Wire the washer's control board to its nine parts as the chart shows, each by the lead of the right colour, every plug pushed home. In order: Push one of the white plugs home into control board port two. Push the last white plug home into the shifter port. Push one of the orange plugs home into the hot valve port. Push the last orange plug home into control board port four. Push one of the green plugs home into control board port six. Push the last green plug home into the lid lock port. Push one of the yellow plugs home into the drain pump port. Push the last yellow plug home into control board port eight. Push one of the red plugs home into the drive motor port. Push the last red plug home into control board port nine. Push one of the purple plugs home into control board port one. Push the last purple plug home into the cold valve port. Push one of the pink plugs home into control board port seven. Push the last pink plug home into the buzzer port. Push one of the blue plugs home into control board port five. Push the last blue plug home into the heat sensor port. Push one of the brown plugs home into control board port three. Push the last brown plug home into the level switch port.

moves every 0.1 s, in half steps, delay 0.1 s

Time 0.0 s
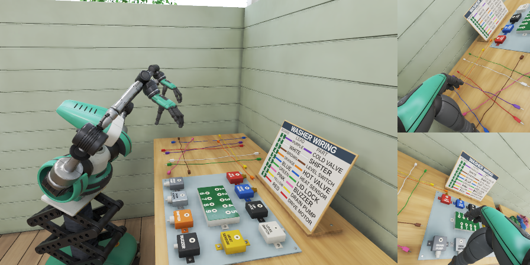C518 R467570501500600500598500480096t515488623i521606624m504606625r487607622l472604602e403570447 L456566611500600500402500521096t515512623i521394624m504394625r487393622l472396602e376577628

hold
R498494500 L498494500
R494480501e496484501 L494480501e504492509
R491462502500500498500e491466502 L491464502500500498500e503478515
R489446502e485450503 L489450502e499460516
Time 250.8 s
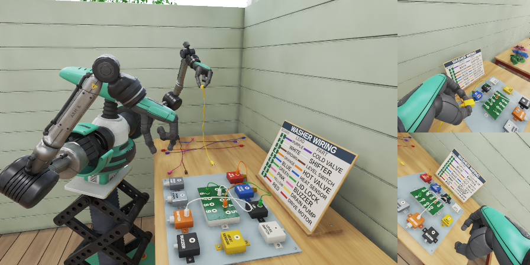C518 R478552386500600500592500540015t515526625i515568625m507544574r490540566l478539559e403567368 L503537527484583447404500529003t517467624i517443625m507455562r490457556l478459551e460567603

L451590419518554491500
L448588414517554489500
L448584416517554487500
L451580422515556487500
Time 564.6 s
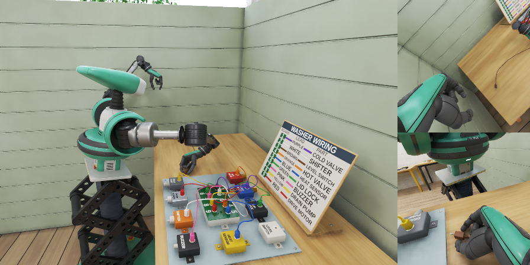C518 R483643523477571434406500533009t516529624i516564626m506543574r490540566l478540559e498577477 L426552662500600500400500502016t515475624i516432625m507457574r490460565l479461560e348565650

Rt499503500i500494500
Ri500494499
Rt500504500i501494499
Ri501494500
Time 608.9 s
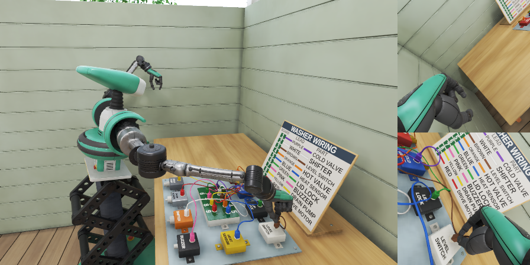C518 R567627413519598493574490566000t515539624i517553625m506545563r490542556l478541551e463580423 L426552662500600500400500502016t515475624i516432625m507457574r490460565l479461560e348565650

R497524495t501505499i500496499r500501500
R499530496502500500500t502504499m500500501r500500501l501500501
R502530498497498505500i501496499m500499502r500500502l501499502
R505526497494498507500t502502500i501497499m500499503r500499502
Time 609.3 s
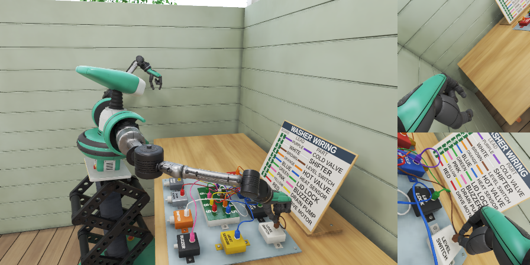C518 R567629414522597497574485566000t514540623i516554625m506545563r490543557l478542551e462580422 L425552662500600500400500502016t515475624i516432625m507457574r490460565l479461560e348565649

R503524496494500507500t501501500i500498499m500499503r500499502l500499502
R503524496494500507500m500500503r500499503l500499502
R503524496496500507500m500500503l500499502
Rt502503499i501496499
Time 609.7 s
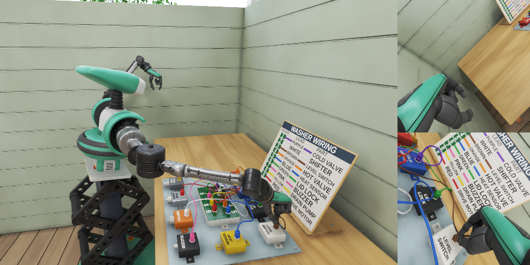C518 R567629414520598494574490567000t514540623i516554625m506544567r490541560l478540554e463580423 L425552662500600500400500502016t515475624i516432625m507457574r490460565l479461560e348565650

Rt502505499i501494499m500500501l501500500
Rt502506499i501493498m500500498r500501498l501501499
Rm500500497l501501498
R501520494t502505499i501495498m500500498
R502506498497500504500t501493501i499507501m500500501r500499501l501500501
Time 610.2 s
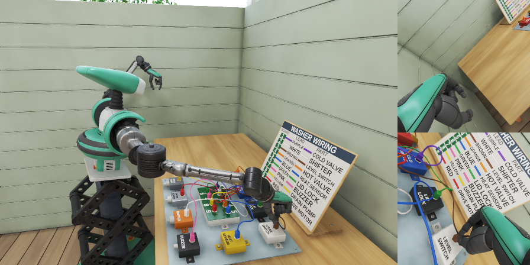C518 R567629414519598493574490566000t514540624i516554625m506544566r490542559l479541553e463580423 L425552662500600500400500502016t515475624i516432625m507457574r490460565l479461560e348565650

R502494500497500505500t501476502i499524502m500500502r500498504l500499502
R502488502497500505500t501468501i498532501m500500507r499499503l500499505
R499478504497500505500t500471499i499529499
R494458507495500505500t500484498i500515498m500500505r500500502l500499504
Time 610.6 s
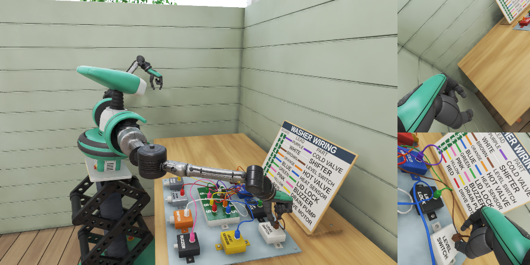C518 R567628414516598491574494567031t515516626i515579627m507544571r490541562l479540556e463580423 L427552661500600500400500502016t515475624i516432625m507457574r490460565l479461560e348565650

R492434509497500505500t500494499r500500502l500500502
R490410508498500508500i500501500m500500501r500500502
R491394506502500511500r500500502l500500501
R486384499507500514500
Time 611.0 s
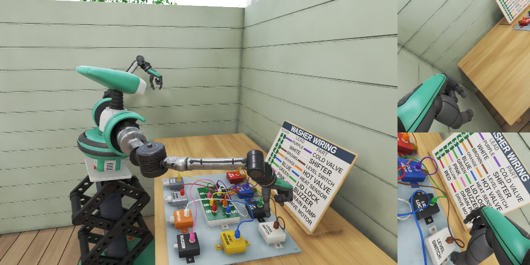C518 R565613415511599489574499567046t515506624i515589625m507544574r490541564l478539559e465578424 L426552662500600500400500502016t515475624i516432625m507457574r490460565l479461560e348565650

R475388493513500515500
R460410488516500513500r500500501
R449436481512500513500
R449466479506500509500
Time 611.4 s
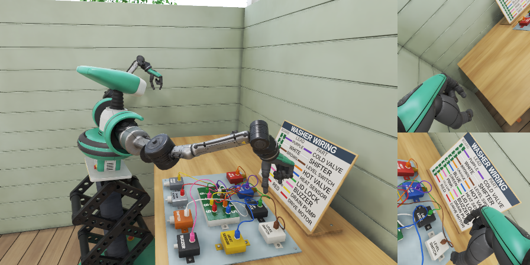C518 R559593414503600498575499567045t515506624i515588625m507544574r490541566l478539560e471573429 L426552662500600500400500502016t515475624i516432625m507457574r490460565l479461560e348565650

R460486484503500505500
R479498492
hold
hold
